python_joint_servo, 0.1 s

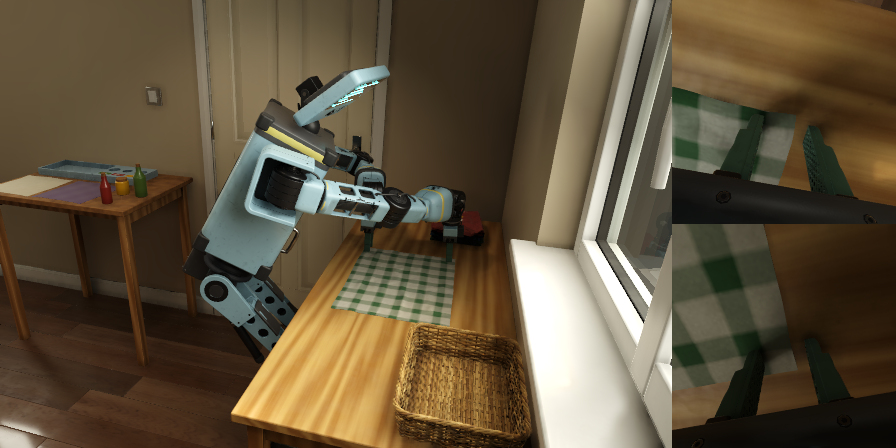R joints 100 -14 -71 31 57 -86 60, 623 36 785, 6 -5 -100, 28 96 -3, 39. L joints 96 39 -92 129 67 -87 73, 344 122 783, -1 -3 -100, 30 95 -3, 38. Torso joints 387. Base. Camera 140 -1502 1508, 5 93 -37, 100 -4 3
right.servo_j([1.745, -0.243, -1.239, 0.549, 0.987, -1.500, 1.046])
right.gripper.move(0.039)
left.servo_j([1.673, 0.673, -1.605, 2.251, 1.168, -1.519, 1.283])
left.gripper.move(0.038)
torso.move(0.387)
base.move(0.000, 0.000, 0.000)

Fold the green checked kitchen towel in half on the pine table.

right.servo_j([1.747, -0.250, -1.238, 0.536, 0.987, -1.497, 1.041])
left.servo_j([1.670, 0.673, -1.607, 2.248, 1.167, -1.515, 1.280])
